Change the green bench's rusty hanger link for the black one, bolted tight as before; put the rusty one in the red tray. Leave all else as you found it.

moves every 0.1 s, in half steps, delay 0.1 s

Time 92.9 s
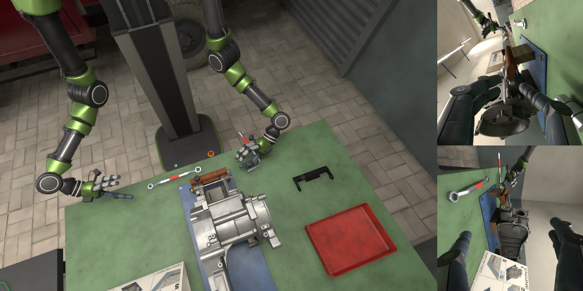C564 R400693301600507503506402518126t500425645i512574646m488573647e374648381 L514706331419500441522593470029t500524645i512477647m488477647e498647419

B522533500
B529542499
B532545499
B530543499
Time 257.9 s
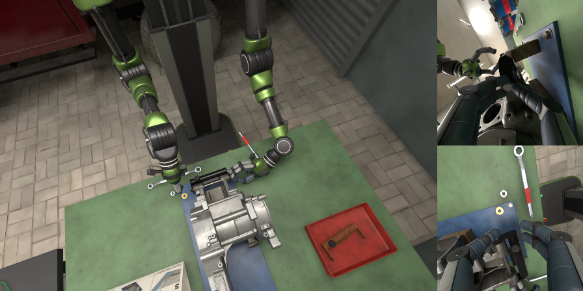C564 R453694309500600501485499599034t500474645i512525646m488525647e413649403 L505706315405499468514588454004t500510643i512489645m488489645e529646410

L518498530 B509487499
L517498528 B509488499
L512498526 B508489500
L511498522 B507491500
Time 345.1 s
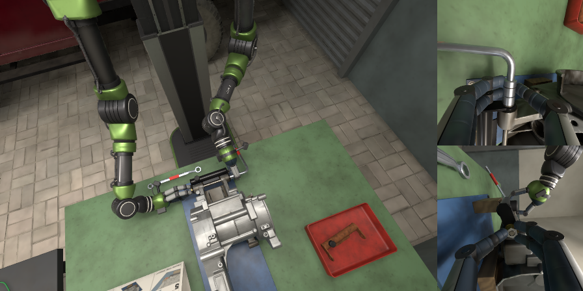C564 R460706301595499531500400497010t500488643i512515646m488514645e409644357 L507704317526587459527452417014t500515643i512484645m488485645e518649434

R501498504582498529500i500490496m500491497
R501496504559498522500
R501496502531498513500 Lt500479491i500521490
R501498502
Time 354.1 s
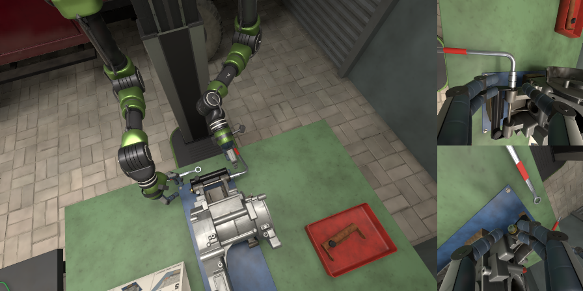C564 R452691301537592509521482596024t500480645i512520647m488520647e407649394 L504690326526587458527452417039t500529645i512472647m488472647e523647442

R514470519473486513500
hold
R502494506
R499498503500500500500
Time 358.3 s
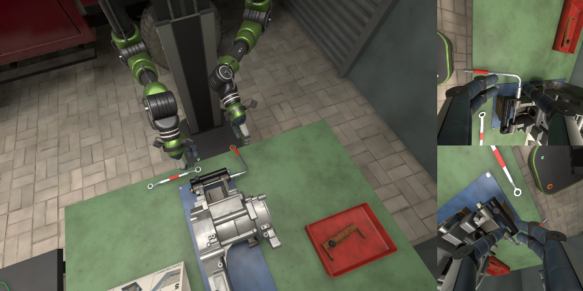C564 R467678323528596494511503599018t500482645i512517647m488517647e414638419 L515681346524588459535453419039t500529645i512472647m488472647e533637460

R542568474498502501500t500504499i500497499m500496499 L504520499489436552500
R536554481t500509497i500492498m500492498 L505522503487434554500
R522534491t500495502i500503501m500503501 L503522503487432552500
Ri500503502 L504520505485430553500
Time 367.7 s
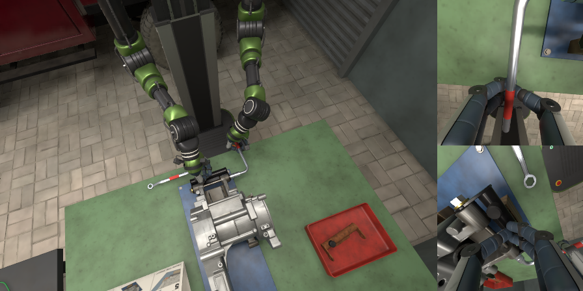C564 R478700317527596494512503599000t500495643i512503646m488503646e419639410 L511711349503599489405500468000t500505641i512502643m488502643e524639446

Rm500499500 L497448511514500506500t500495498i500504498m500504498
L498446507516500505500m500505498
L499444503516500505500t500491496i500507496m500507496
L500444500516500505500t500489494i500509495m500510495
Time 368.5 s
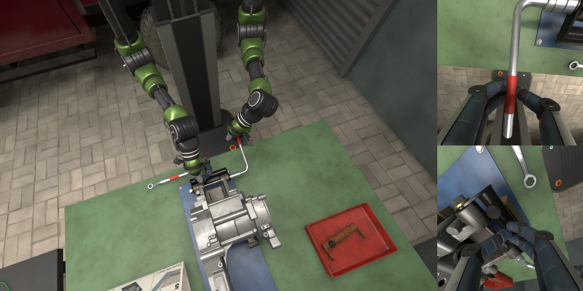C564 R478700317527596494512503599000t500494643i512503646m488503646e419639410 L510694351497600506405499468000t500504641i512501644m488501644e525639440

L507444481516500505500
L508446479516500504500
Rt500500501m500499500 L509448474514500504500
L510452472514500504500m500515491
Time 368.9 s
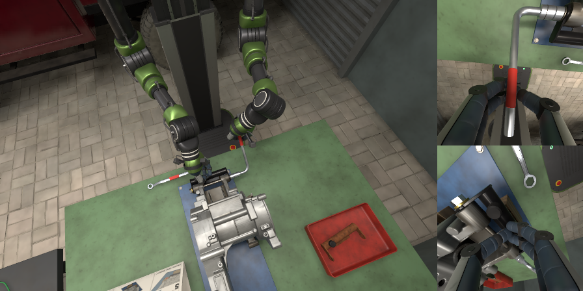C564 R478700317527596494512503599000t500494643i512503646m488503646e419639410 L511685348494599515405499468000t500504641i512502644m488502644e525638431

L511454469512500505500
L512456465511500503500
Rm500498499 L512456463511500503500
L512458459511500503500
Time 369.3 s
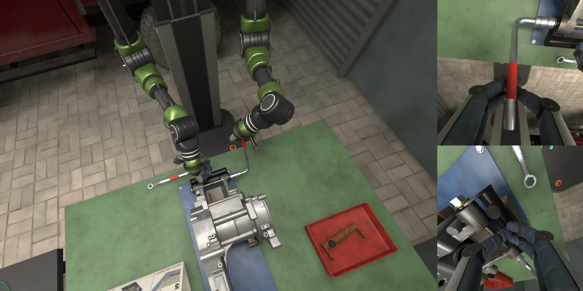C564 R478700317527596494512503599000t500495644i512503646m488503646e419639410 L513677343492597522405500468000t500504641i512502644m488502644e527637422

Ri500500501 L514462458512500505500
Ri500499500 L516466455509500503500t500488493i500511494m500511494
Ri500499500 L517470453508500504500t500493497i500506497m500506497
Ri500500499 L516476451503500501500t500499499i500501499m500501499
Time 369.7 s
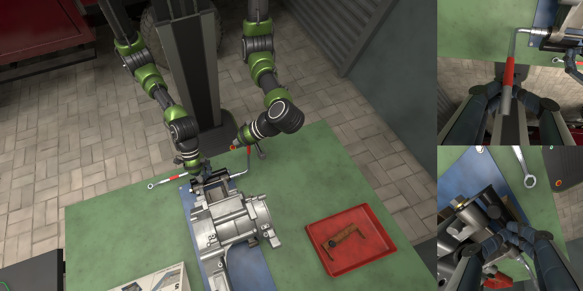C564 R478700317527596494512503599000t500495644i512503646m488503646e418639410 L516671336490595529405500467000t500504641i512502644m488502644e528633411

L518484449493500498500t500505502i500496501m500496501
Rt500501500 L516490455488500495500t500506502i500496502m500496502
hold
Ri500499500 Lm500497501
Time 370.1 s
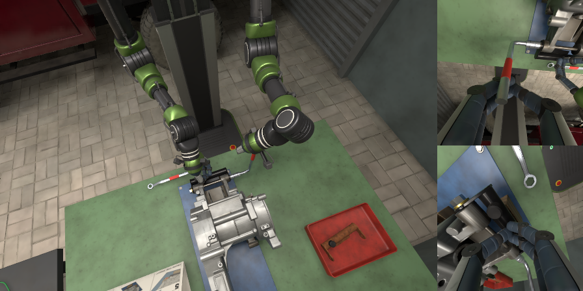C564 R478700317527596494512503599000t500495644i512503645m488503646e418639410 L518668328490596528405500467000t500507642i512499645m488499645e530630403

Lt500497499i500503499m500502499
Lt500486493i500511494m500511494
Lt500477486i500519489m500519489
Lt500482489i500515491m500515491
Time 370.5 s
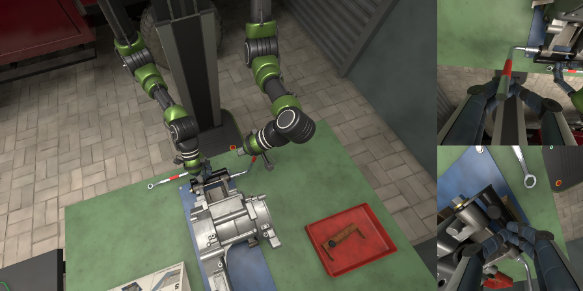C564 R478700317527596494512503599000t500495644i512503646m488503646e418639410 L519667326491596526405500468000t500507642i512499645m488499645e530629402

Lt500490495i500509495m500509495
Lt500498500i500503499m500503499
Lt500504502i500498501m500498501
Lt500507503i500496502m500496502
hold
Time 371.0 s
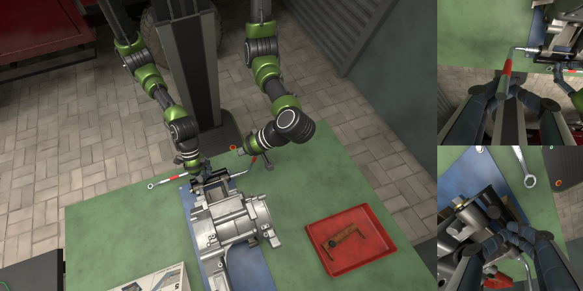C564 R478700317527596494512503599000t500495644i512503646m488503646e418639410 L519667326491596526405500468000t500505641i512500645m488500645e530629402

Lt500505502i500497501m500497501
Lt500501501i500499500m500499500
Lt500489495i500509496m500509496
Lt500501502i500498501m500498501
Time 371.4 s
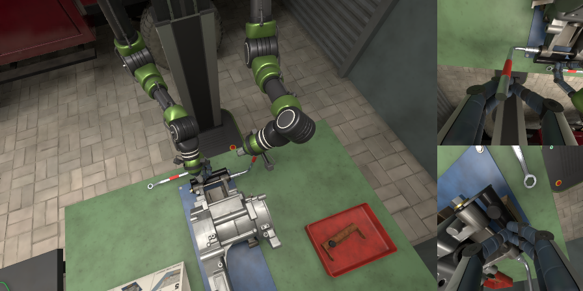C564 R478700317527596494512503599000t500495644i512503646m488503646e418639410 L519667326491596526405500468000t500511644i512497646m488497646e530629402

Lt500502503
Lt500502503
Lt500498501
Lt500496500
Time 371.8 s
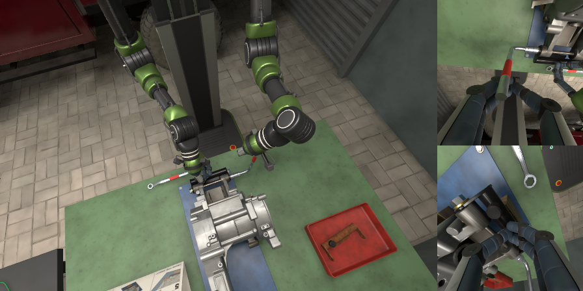C564 R478700317527596494512503599000t500495644i512503646m488503646e418639410 L519667326491596526405500468000t500510645i512496647m488496647e530629402

Lt500493497i500506498m500506498
Lt500484491i500514493m500514493
Lt500476484i500521488m500521488
Lt500479487i500517490m500517490
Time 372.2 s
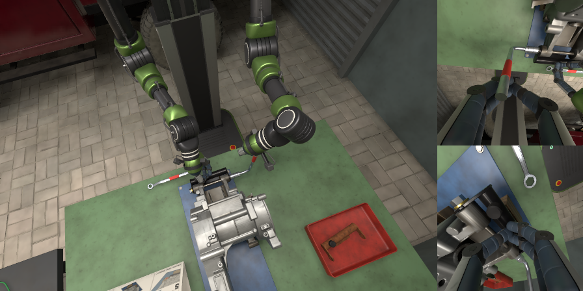C564 R478700317527596494512503599000t500495644i512503646m488503646e418639410 L519667326491596526405500468000t500505644i512498646m488498646e530629402

Lt500487493i500511495m500511495
Lt500495497i500505497m500505497
Lt500501500i500501500m500501500
Lt500504501i500498501m500498501
Li500498501m500498501
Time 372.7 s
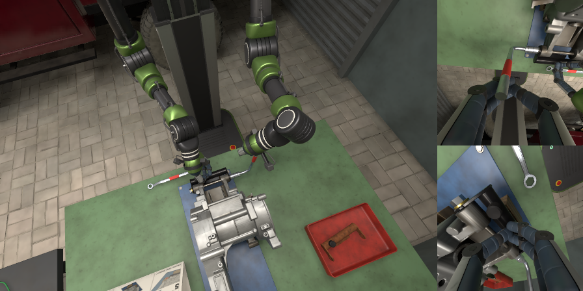C564 R478700317527596494512503599000t500495644i512503646m488503646e418639410 L519667326491596526405500468000t500505643i512499645m488499645e530629402

hold
hold
hold
hold
hold
hold
Lt500500501
hold
Ri500499500
Li500501500m500501500
hold
Lt500499500
hold
hold
Lm500501499
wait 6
R494480502t500499500i500501500m500500499 Lt500501500i500500499m500500499
R487462504t500493501i500506501m500506501 Lt500502501i500498500m500498500
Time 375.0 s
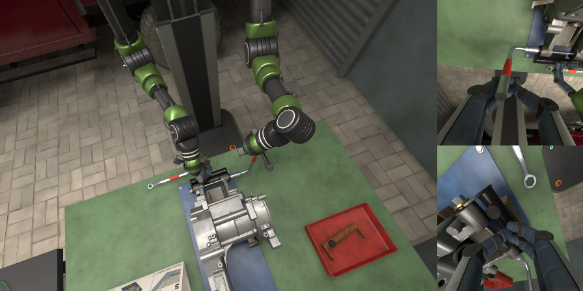C564 R478700317527596494512503599000t500495644i512503646m488503646e418639410 L519667326491596526405500468000t500506644i512498646m488498646e530629402

R468446512t500486501i500514501m500514501 Lt500511501i500487500m500487501
R452446521t500484501i500516500m500516500 L499494504497500499500t500505501i500492501m500492501
R440452529i500512500m500512500 L496474516486502496500t500511501i500487501m500487501
R439460532t500495500 L492448530474502491500t500516500i500483500m500483500
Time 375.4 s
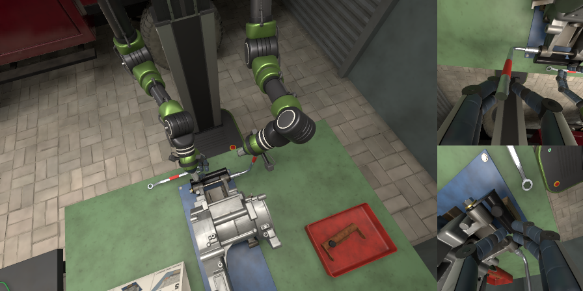C564 R474693318527596494512503599014t500483645i512514647m488514647e417639414 L519667326491596525405500468006t500513645i512490646m488490646e530630402

R446470527 L490422535467502487500i500484500m500484500
R458478521 L489410533467500487500t500510500
R474488512 L493416525472500490500
Rt500501500 L495432518479500494500
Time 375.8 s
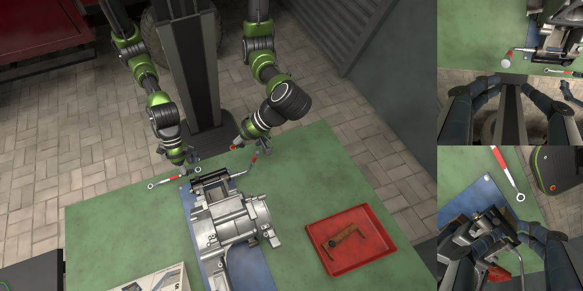C564 R465688322528596494512503599025t500478645i512520647m488520647e414638421 L518657330497600509405500468037t500528645i512474647m488474647e528633411

L499458511
hold
R501498502
L499498503
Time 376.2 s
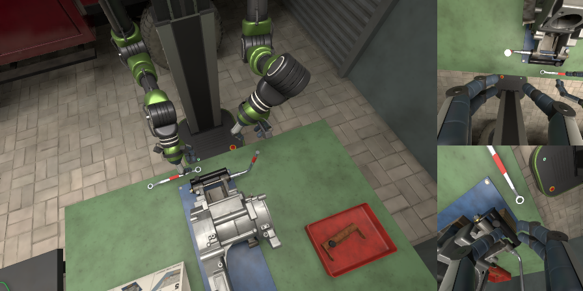C564 R463687323527596494512503599024t500479645i512520647m488520647e413638422 L517648332500600500405500468040t500529646i512472647m488472647e527634413

hold
hold
hold
hold
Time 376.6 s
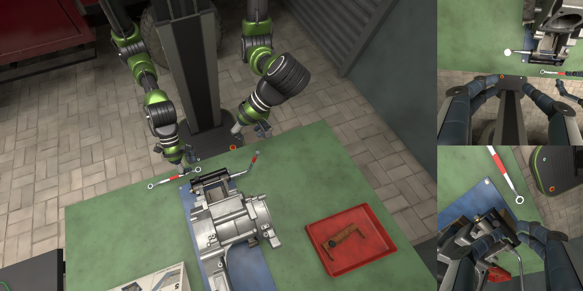C564 R463687323527596494512503599024t500479645i512520647m488520647e413638422 L517648332500600500405500468040t500529646i512472647m488472647e527634413

hold
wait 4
B500493500
B499481500
L496498501499500498500 B499466500
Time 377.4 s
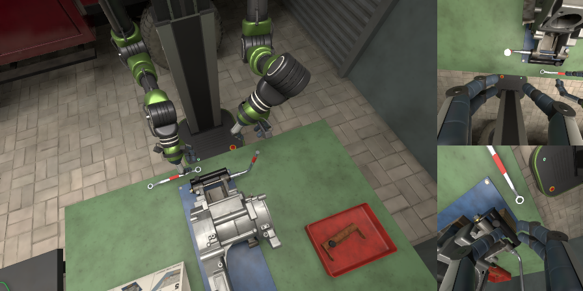C564 R463687323527596494512503599024t500479645i512520647m488520647e413638422 L517648332500600500405500468040t500529646i512472647m488472647e527634413

B498454500
B498446500
B498442501
B498443501
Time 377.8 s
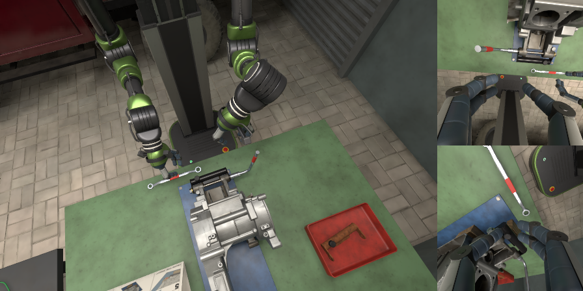C564 R447687318527596494512503599024t500479645i512520647m488520647e396638417 L501648327500600500405500468040t500529646i512472647m488472647e510634408

B498449501
B499460500
B499473500
B500487500
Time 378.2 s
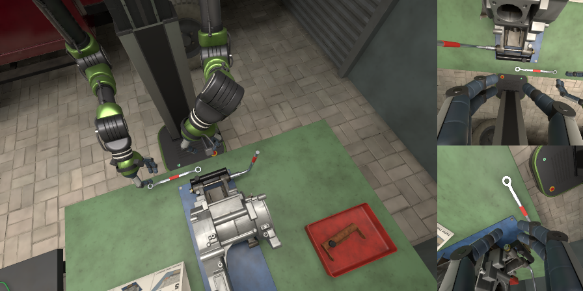C564 R426687312528596494512503599024t500479645i512520647m488520647e376638411 L479648321501600500405501468040t500529646i512472647m488472647e490634402

hold
hold
hold
hold
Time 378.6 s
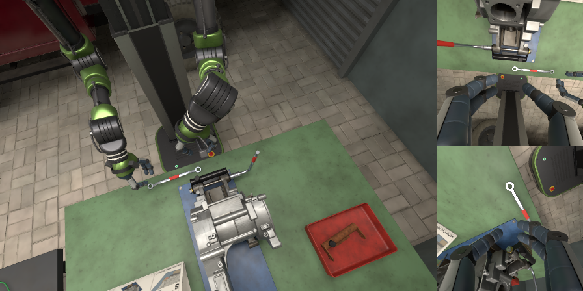C564 R424687311527596494512503599024t500479645i512520647m488520647e373638410 L478648320500600500405500468040t500529646i512472647m488472647e487634401

hold
hold
hold
hold
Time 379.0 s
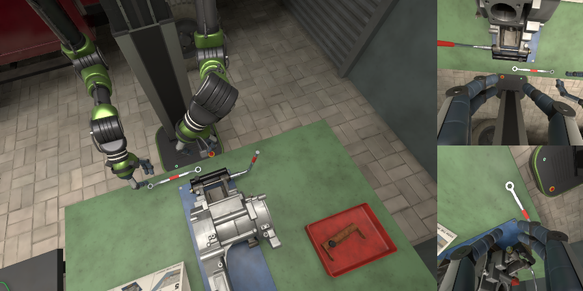C564 R423687311527596494512503599024t500479645i512520647m488520647e373638410 L477648320500600500405500468040t500529646i512472647m488472647e487634401

hold
hold
hold
hold
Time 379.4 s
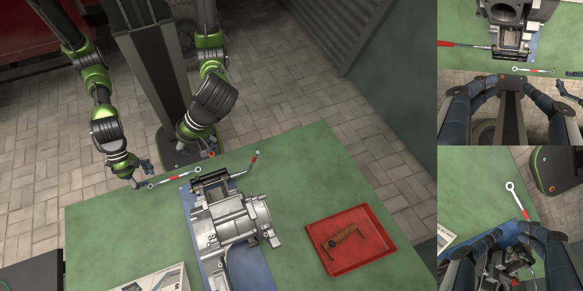C564 R424687311527596494512503599024t500479645i512520647m488520647e373638410 L478648320500600500405500468040t500529646i512472647m488472647e487634401

R499502503 L499502503
R499516503e501516497 L499516503e499516498
R501534502e501534497 L501534502e499534498
R501548502e501550497 L501548502e499550498
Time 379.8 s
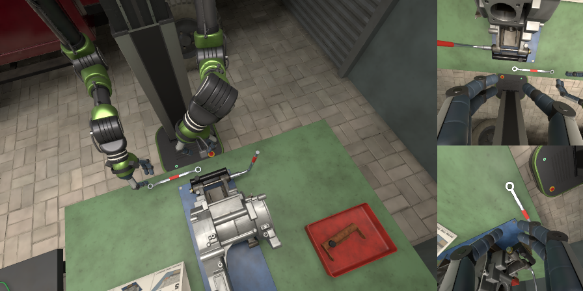C564 R423688311527596494512503599024t500479645i512520647m488520647e373638410 L477649320500600500405500468040t500529646i512472647m488472647e487634401

R501550502e501556497 L501550502e501554497
R501540502e500546500 L501540502e501544497
hold
L499508503
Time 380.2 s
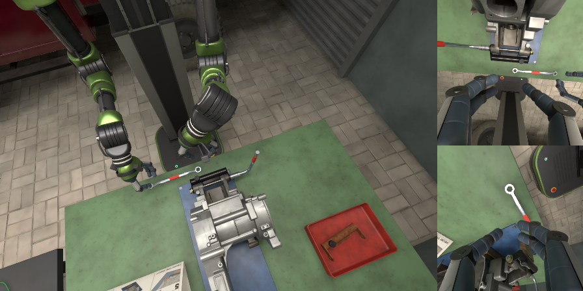C564 R424696311527596494512503599024t500479645i512520647m488520647e373647410 L477657320500600500405500468040t500529646i512472647m488472647e487643401

hold
hold
hold
hold
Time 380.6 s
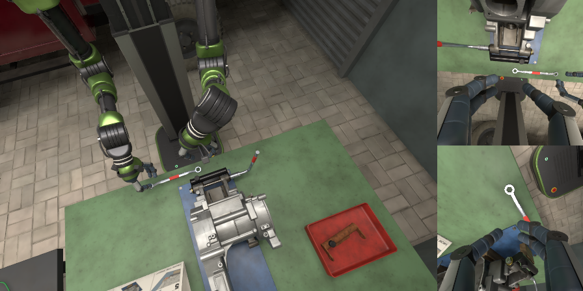C564 R424697311527596494512503599024t500479645i512520647m488520647e373648410 L477658320500600500405500468040t500529646i512472647m488472647e487644401

R523518514502482512500
R549538529505464524500
R572556545506448534500
R581562552507442537500
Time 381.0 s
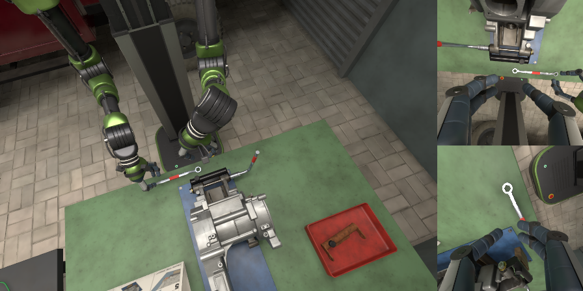C564 R428701313520598498500502600024t500479645i512520647m488520647e373648408 L477658320500600500405500468040t500529646i512472647m488472647e487644401

R574554548506446534500
R560544540504456528500
R535526527503472518500
hold
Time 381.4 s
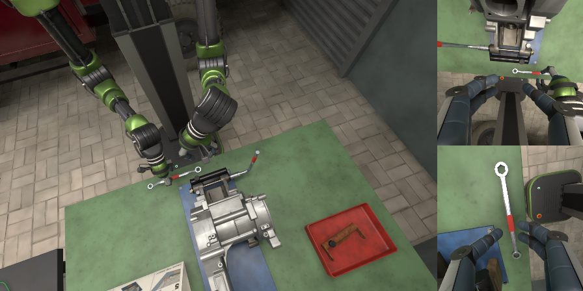C564 R439710321500600504471496596024t500479645i512520647m488520647e376649400 L477658320500600500405500468040t500529646i512472647m488472647e487644401

R504502507501496502500
hold
hold
hold
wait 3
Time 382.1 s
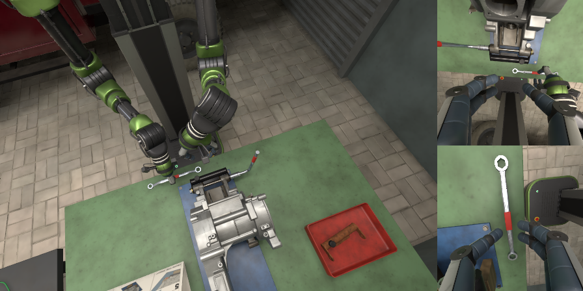C564 R440711322498600505468495595024t500479645i512520647m488520647e377649399 L477658320500600500405500468040t500529646i512472647m488472647e487644401

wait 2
R500512500
R500526500
R502540499
R502544499
R502540499
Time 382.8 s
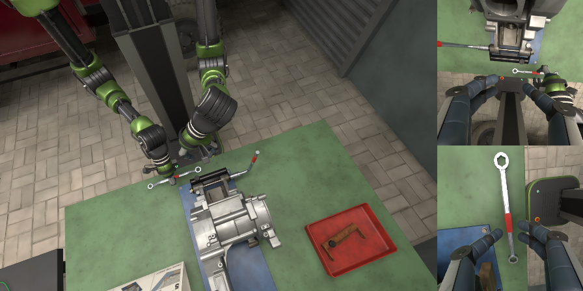C564 R441714322498600505468495595024t500479645i512520647m488520647e377649399 L477658320500600500405500468040t500529646i512472647m488472647e487644401

R501532502
R499524503
R499518503
R499516503
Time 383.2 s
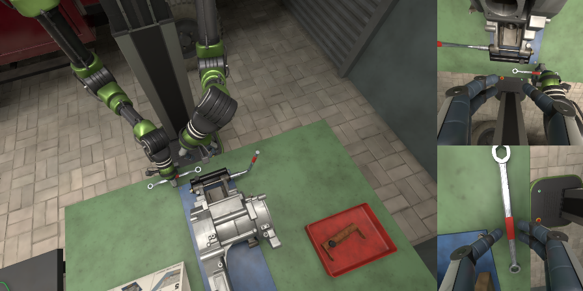C564 R441720322498600505468495595024t500479645i512520647m488520647e378649398 L477658320500600500405500468040t500529646i512472647m488472647e487644401

R501516502
hold
Rt500499501
hold
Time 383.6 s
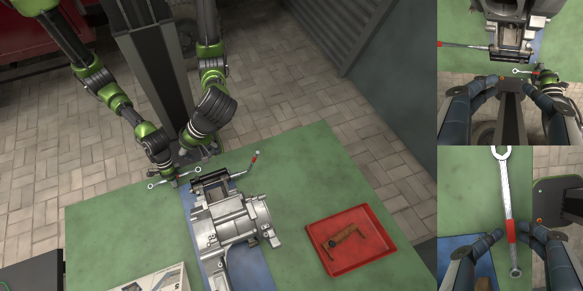C564 R441722321498600505468495595023t500480644i512520647m488520647e378649397 L477658320500600500405500468040t500529646i512472647m488472647e487644401

hold
R499502504
R499498504
R499496504t500502500i500497499m500497499 L501498502
Rt500507498i500493498m500493498
R499498503t500512496i500490497m500490497
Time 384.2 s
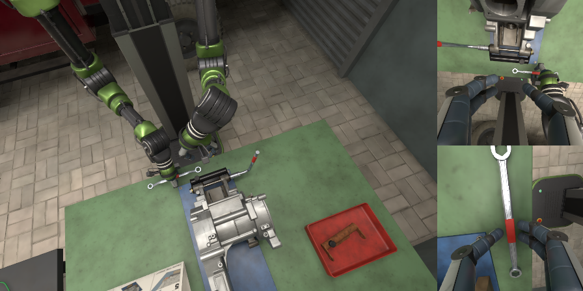C564 R441722321498600505468495595023t500480645i512520646m488520647e378649398 L477658320500600500405500468040t500529646i512472647m488472647e487644401

Rt500510496i500491498m500491498
Rt500496502i500503502m500503502
Rt500498501i500502501m500501501
Rt500502500i500499500m500498500
Rt500509497i500493498m500493498
Rt500511496i500492497m500492497
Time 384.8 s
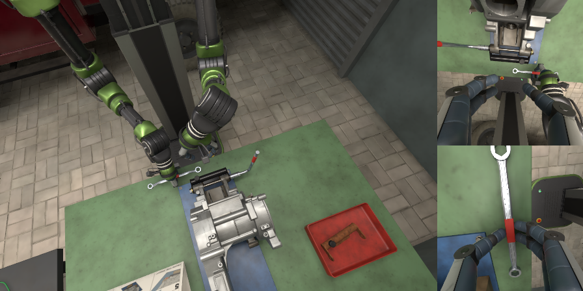C564 R441722322498600505468495595013t500485644i512515646m488515646e378649398 L477658320500600500405500468040t500529646i512472647m488472647e487644401

Ri500492497m500492497
Rm500492497
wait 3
R501494502
R501490502
R501486502
